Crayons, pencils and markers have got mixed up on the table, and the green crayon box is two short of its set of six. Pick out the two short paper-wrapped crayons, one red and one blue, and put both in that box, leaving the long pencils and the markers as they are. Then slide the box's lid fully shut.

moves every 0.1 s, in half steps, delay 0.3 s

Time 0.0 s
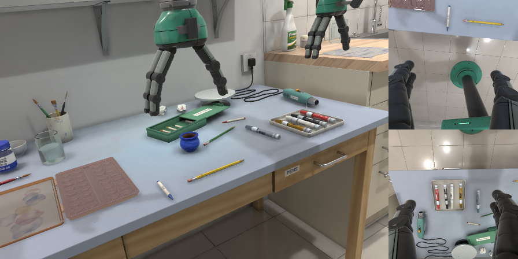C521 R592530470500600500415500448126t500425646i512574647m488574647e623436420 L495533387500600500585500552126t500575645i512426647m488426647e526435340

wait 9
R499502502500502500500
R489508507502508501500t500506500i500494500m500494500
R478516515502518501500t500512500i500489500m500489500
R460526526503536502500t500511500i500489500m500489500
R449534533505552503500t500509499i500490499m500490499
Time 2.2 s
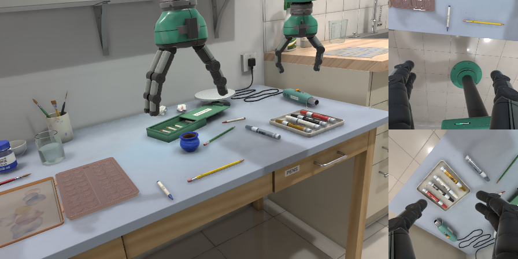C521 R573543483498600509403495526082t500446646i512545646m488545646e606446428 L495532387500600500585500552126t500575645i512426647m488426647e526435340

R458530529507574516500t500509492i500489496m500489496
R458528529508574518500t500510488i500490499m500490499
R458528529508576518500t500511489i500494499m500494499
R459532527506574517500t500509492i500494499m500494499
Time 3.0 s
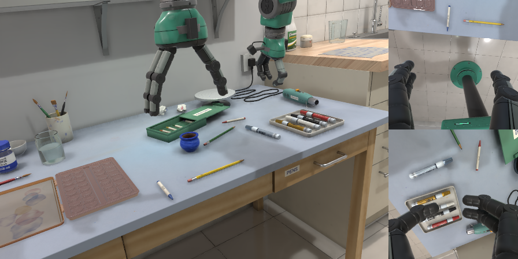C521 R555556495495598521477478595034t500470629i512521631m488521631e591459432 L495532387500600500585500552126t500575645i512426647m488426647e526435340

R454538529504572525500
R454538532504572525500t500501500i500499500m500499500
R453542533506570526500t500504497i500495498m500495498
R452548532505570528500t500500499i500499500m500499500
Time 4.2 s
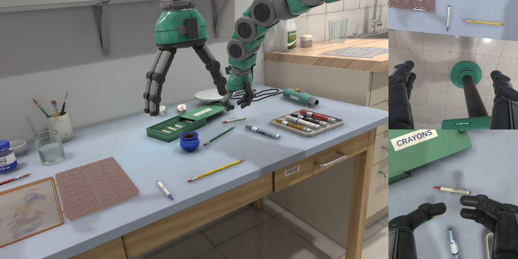C521 R530580513490592537590492543021t500480630i512518630m488518630e574490442 L495532387500600500585500552126t500575645i512426647m488426647e526435340

R499502502
R497504517
R494508531498500499500
R489514547
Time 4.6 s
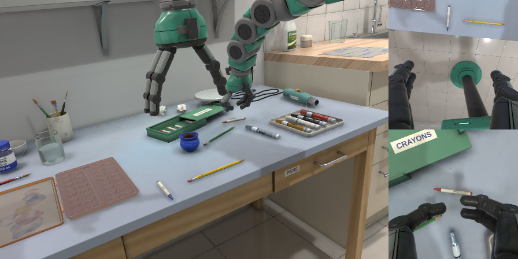C521 R530580513490592538590493543021t500480630i512519630m488519630e574490442 L495532387500600500585500552126t500575645i512426647m488426647e526435340

R486522552e486570533
R489532551500500500500e479580525
R494548538e481586517
R497552526
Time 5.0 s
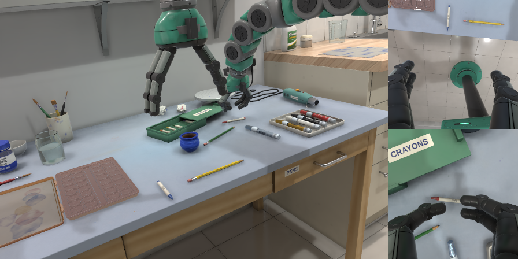C521 R528583520490593536590493542021t500480630i512519630m488519630e573497446 L495532387500600500585500552126t500575645i512426647m488426647e526435340

R500546504 L500500500
R501528487
R507512476
R506500473m500500501
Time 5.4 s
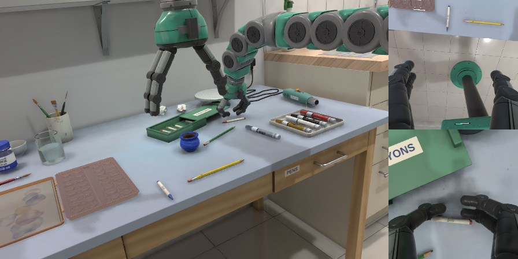C521 R527591527491593536590493542021t500480630i512519630m488519630e570515451 L495532387500600500585500552126t500575645i512426647m488426647e526435340

R508500474 L500500500
R507502479
R506500485
R502494492
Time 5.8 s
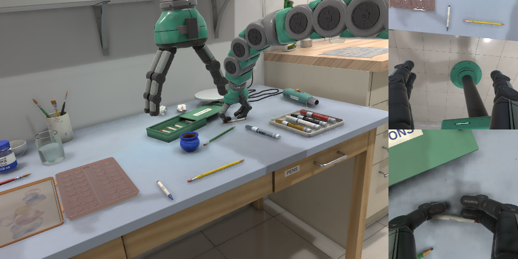C521 R528594522490593537590493543021t500480630i512519630m488518630e570509449 L495532387500600500585500552126t500575645i512426647m488426647e526435340

R499478497498498499500m500501501
R497464498498488496500
R498464496497464489500
R497474494495444481500
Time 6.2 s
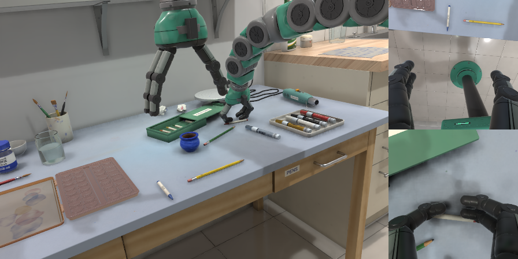C521 R529593519490593536590493543021t500480630i512519630m488518631e571505447 L495532387500600500585500552126t500575645i512426647m488426647e526435340

R496482491494432478500
R497484489494428478500
R499484490495426481500
R500486488494426483500
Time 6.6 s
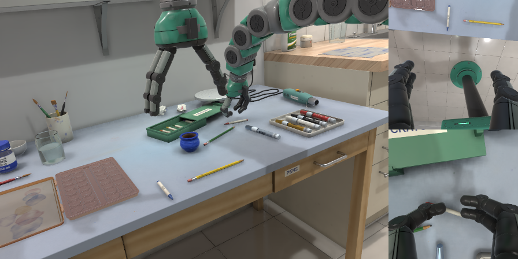C521 R528586518490594531574486566022t500480630i512519630m488519631e572502448 L495532387500600500585500552126t500575645i512426647m488426647e526435340

R496484491496426486500
R498490487495428488500
R497490485494432490500
R499494486496442491500e502536513
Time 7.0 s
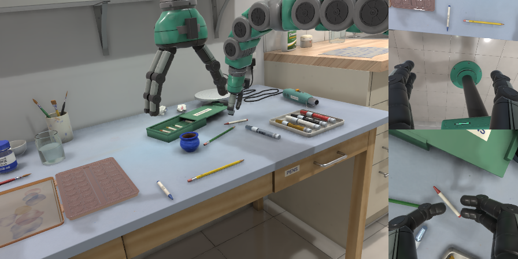C521 R528583515489597522529482594022t500480630i512519630m488519631e575504451 L495532387500600500585500552126t500575645i512426647m488426647e526435340

R498496487495456493500e493524505
R497502489496472495500e487520499
Re491514500
hold
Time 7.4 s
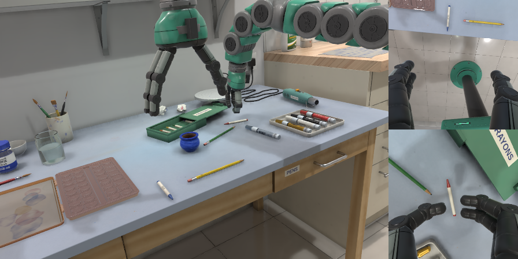C521 R527581512487598514483484597022t500480630i512519630m488519631e577509454 L495532387500600500585500552126t500575645i512426647m488426647e526435339

R500498500500500500500
L500500500
R501504503502500501500
R504516509505500503500
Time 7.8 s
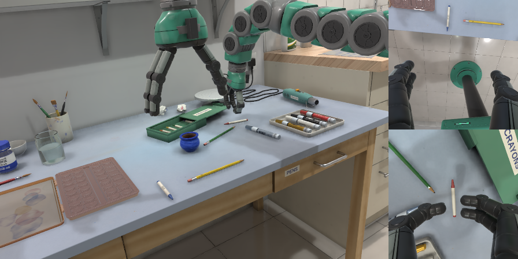C521 R527582511488599512475486596022t500480630i512519630m488519631e575512454 L495532387500600500585500552126t500575645i512426647m488426647e526435340

R509528512506500506500
R511544513502502504500
R509554512
R505552507
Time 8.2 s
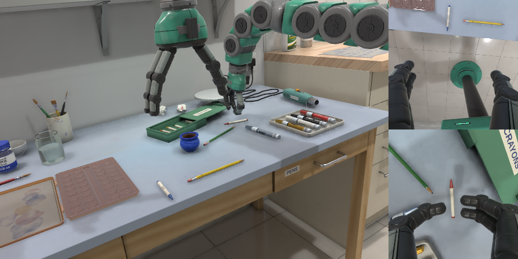C521 R528584513487598514475483595022t500480630i512519630m488519631e576509454 L495532387500600500585500552126t500575645i512426647m488426647e526435340

R502536504
R502520501500500500500
hold
Rt500504501i500495500m500495500
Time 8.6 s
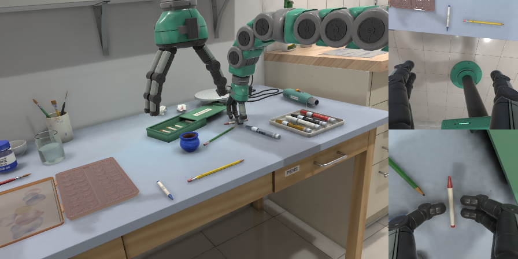C521 R529593515486598514476483596022t500480630i512519630m488519631e578514456 L495532387500600500585500552126t500575645i512426647m488426647e526435340

hold
Ri500495500m500495499
Rt500502501i500495500m500495499
Rt500502501i500495500m500495500
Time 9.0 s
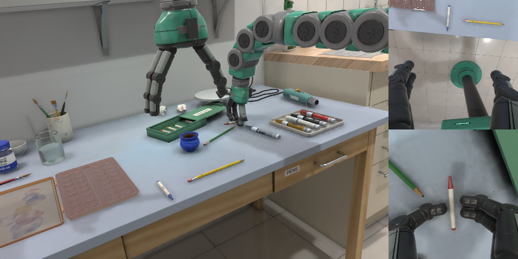C521 R529594514486598514476483596017t500483628i512517630m488517631e578515456 L495532387500600500585500552126t500575645i512426647m488426647e526435340

Rt500502501i500495500m500495500
Rt500502501i500495500m500495500
R500506500t500503501i500495500m500495500
Rt500498501i500498500m500499500
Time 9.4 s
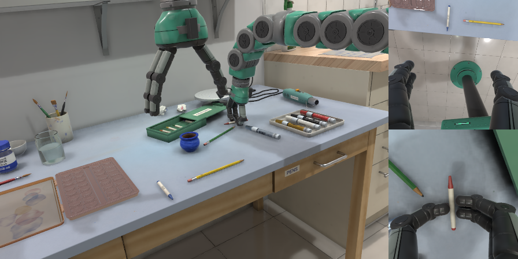C521 R529594514486598514476483596007t500487628i512511631m488511630e578515456 L495532387500600500585500552126t500575645i512426647m488426647e526435340

R500506500t500499500i500499499m500499499
Rt500501499i500499498m500498498
hold
Rt500502500i500498499
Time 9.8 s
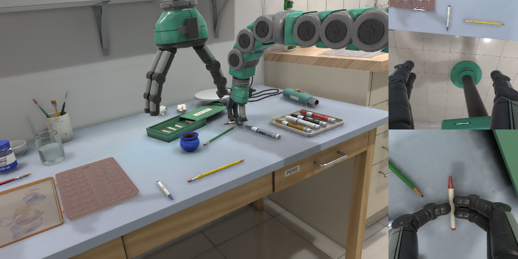C521 R529594515486598514476483596003t500488628i512508631m488508631e578515456 L495532387500600500585500552126t500575645i512426647m488426647e526435340

hold
hold
R500492500
R498476499
R490454497501504503500
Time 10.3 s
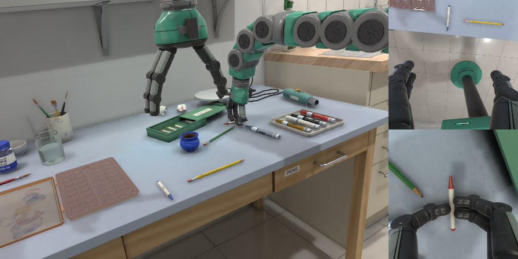C521 R529595515486598514476483596003t500488628i512508630m488508630e578515456 L495532387500600500585500552126t500575645i512426647m488426647e526435340

R481440496501510505500t500503499e498462492
R465428494503522511500m500498500e491452483
R448424491504532516500
R422428483505542524500
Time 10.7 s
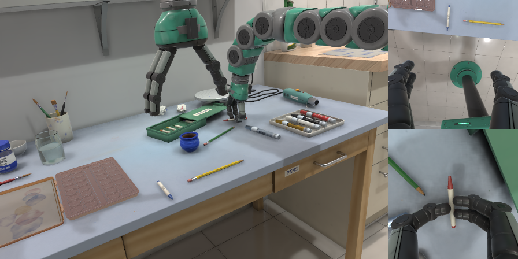C521 R529590514485598514477483596003t500488628i512507630m488508630e577512455 L495532387500600500585500552126t500575645i512426647m488426647e526435340

R406444479504550530500i500497499
R395460479504556537500
R391474477503556539500
R386494474502556540500
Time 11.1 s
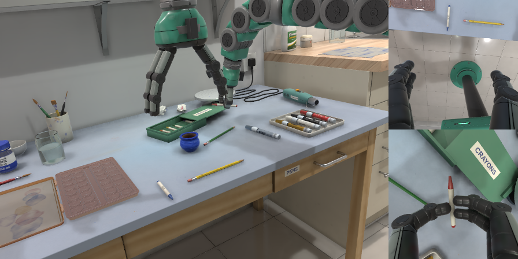C521 R518575513478595521500479598002t500488629i512507630m488507631e574501450 L495532387500600500585500552126t500575645i512426647m488426647e526435340

R385508476500552541500
R387522477498546540500
R396532480498538536500
R419532484501526526500
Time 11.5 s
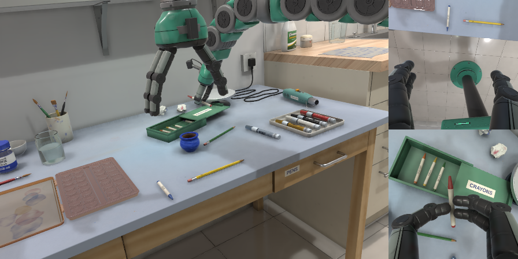C521 R496569509465588533542483589002t500488629i512507630m488507631e564498440 L495532387500600500585500552126t500575645i512426647m488426647e526435340

R447534488500516516500
R472518496
hold
hold
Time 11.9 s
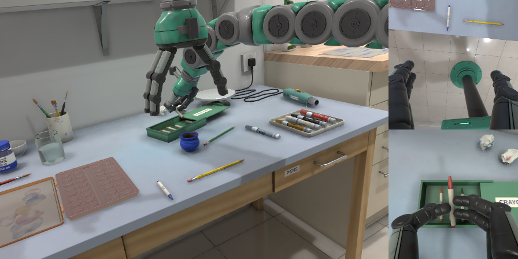C521 R475574505456579542567498574002t500488629i512507631m488507631e552510433 L495532387500600500585500552126t500575645i512426647m488426647e526435340

R502504501502500501500
hold
R500500500t500504497i500498499
hold
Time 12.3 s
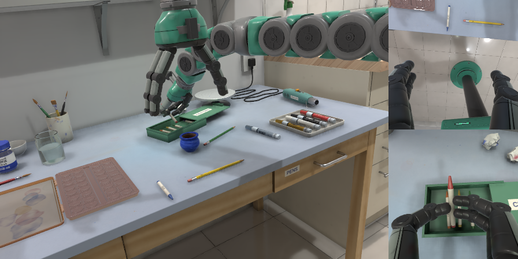C521 R471576504454577544569500572002t500488629i512507631m488507631e550514432 L495532387500600500585500552126t500575645i512426647m488426647e526435340

R500498500
hold
R499498502
hold
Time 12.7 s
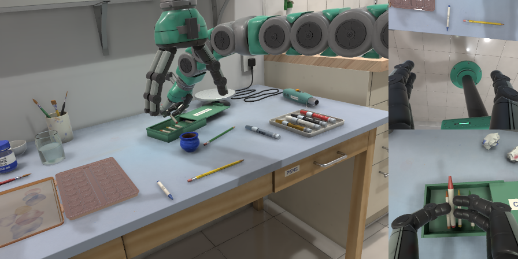C521 R471577504454577544569500572002t500488629i512507631m488507631e550514431 L495532387500600500585500552126t500575645i512426647m488426647e526435340

R500498500
hold
hold
R502510497498500499500
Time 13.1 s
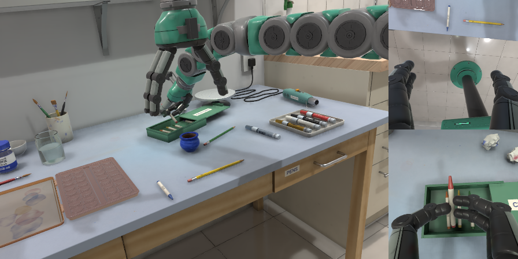C521 R471576504454577544569500572002t500488629i512507631m488507631e550514432 L495532387500600500585500552126t500575645i512426647m488426647e526435340

R504522493499498497500
R504534493
R503538495499498497500
R503538499
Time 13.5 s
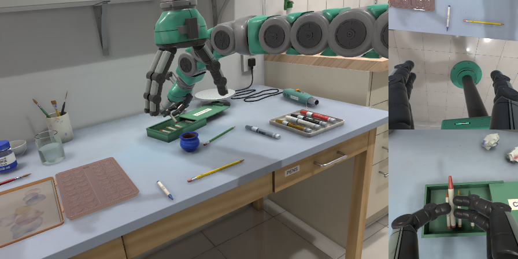C521 R471577504454577544569500572002t500488629i512507631m488508631e550514431 L495532387500600500585500552126t500575645i512426647m488426647e526435340

R500532500
R497526505
R494520506
R494516506
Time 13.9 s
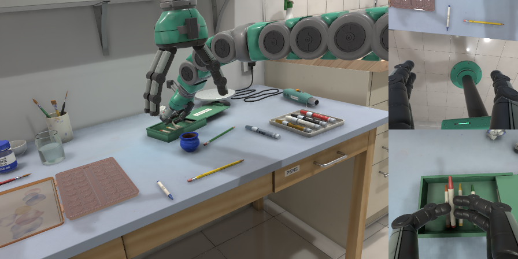C521 R472584503455578543568499573002t500488629i512507631m488508631e550517432 L495532387500600500585500552126t500575645i512426647m488426647e526435340

R495512504t500503498i500498499
Rt500501500i500501500m500499499
R500504500t500495502i500506501m500505500
Rt500490502i500511501m500510500
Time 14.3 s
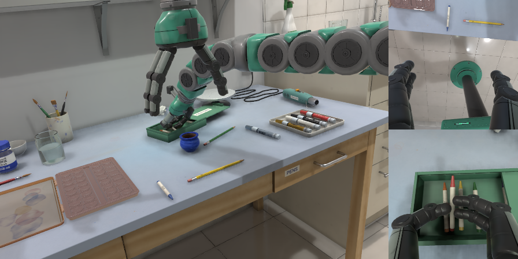C521 R471589504456579543568499573001t500489628i512506630m488508631e549525432 L495532387500600500585500552126t500575645i512426647m488426647e526435340

Rt500493501
Rt500496501i500506500
hold
hold
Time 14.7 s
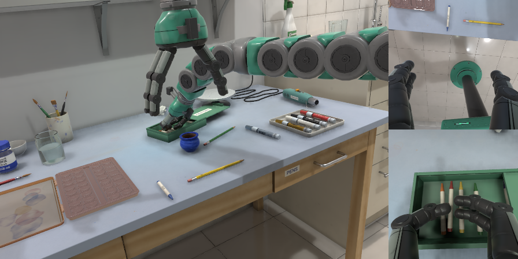C521 R471589504455578543568499573008t500486629i512511631m488511630e549526432 L495532387500600500585500552126t500575645i512426647m488426647e526435340

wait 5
R500502500
hold
hold
hold
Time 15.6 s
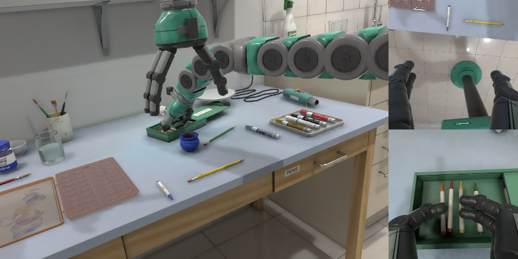C521 R471589504455578543568499573017t500482630i512517631m488516630e549526432 L495532387500600500585500552126t500575645i512426647m488426647e526435340

R500482496t500499500i500501500m500502501 L492500491
R500460488t500498500i500502500m500503501 L484500479
R498438467497502498500e502416488 L474500465
R500430443491504495500t500499500m500501500 L466500455
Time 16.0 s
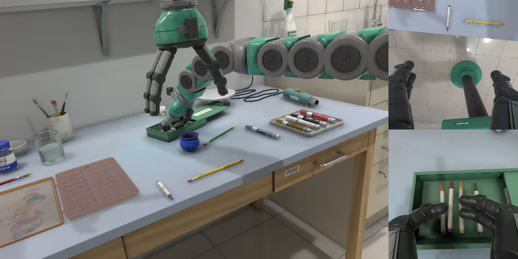C521 R471589504455578543568499573017t500482630i512517631m488516630e549526432 L495532387500600500585500552126t500575645i512426647m488426647e526435340

R501434413484506491500 L457500443
R501442385477508487500 L450500435
R501458369475512483500 L447502428
R499472364472514480500 L445502427
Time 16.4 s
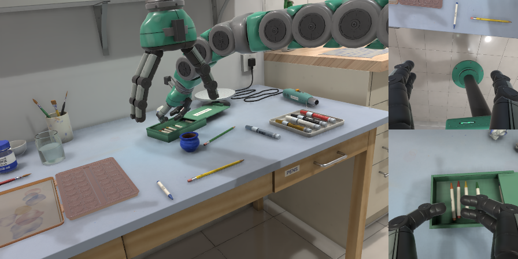C521 R471577495457580542570500572021t500480629i512518631m488519631e549510429 L489532379500600500585500552126t500575645i512426647m488426647e523434335

R499484361471514479500 L446500433
R499496361469516478500 L451500440
R499506361470516476500 L463500451
R500512359470516476500 L474500465
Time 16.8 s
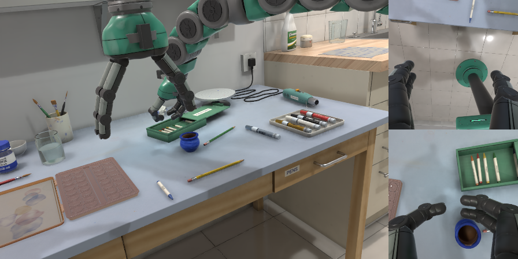C521 R472570469468590531576505565021t500480629i512519631m488519631e546492416 L478532365500600500585500552126t500575645i512426647m488426647e516433324

R500520362473516478500 L485498482
R499528364476514477500
R498536370480514479500
R499544380482512483500 L500500500
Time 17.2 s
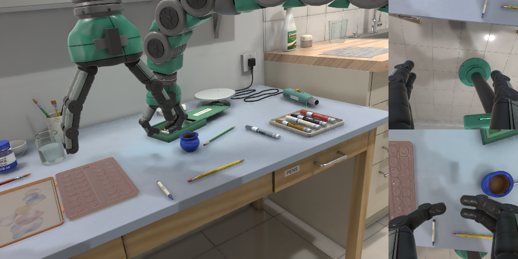C521 R472571441484598515583505555021t500480629i512519631m488519631e539489404 L471533356500600500585500552126t500575645i512426647m488426647e511433317

R501542406486508488500
R501534434490504490500
R501520466
R499508486
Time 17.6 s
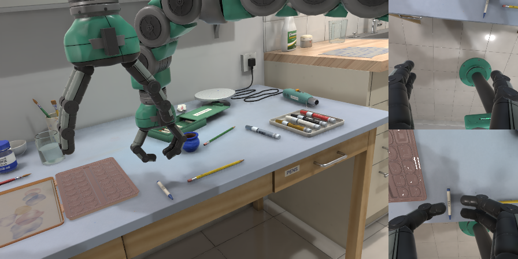C521 R472579415497600503588501547021t500480629i512519631m488519631e532492393 L470532355500600500585500552126t500575645i512426647m488426647e511433317

hold
hold
R503516502
R506536501
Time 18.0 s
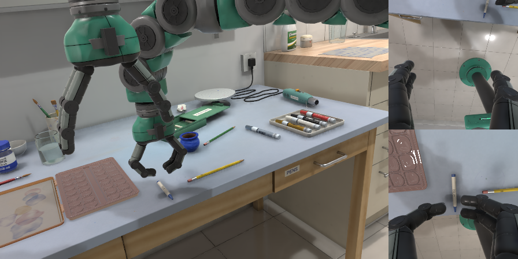C521 R472582409500600500589500546021t500480629i512519631m488519631e530495389 L470532355500600500585500552126t500575645i512426647m488426647e511432317

R506552501
R504556500
R503548499
R500534500
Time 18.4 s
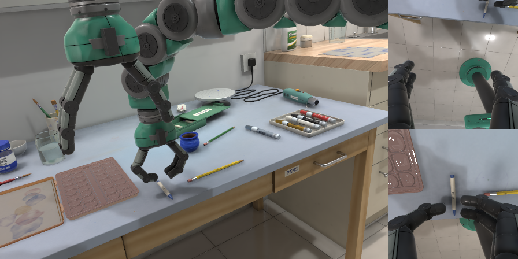C521 R473587409500600500589500546021t500480629i512519631m488519631e530496389 L470532355500600500585500552126t500575645i512426647m488426647e511433317

R500518500
hold
Rt500505501i500496501m500496501
hold
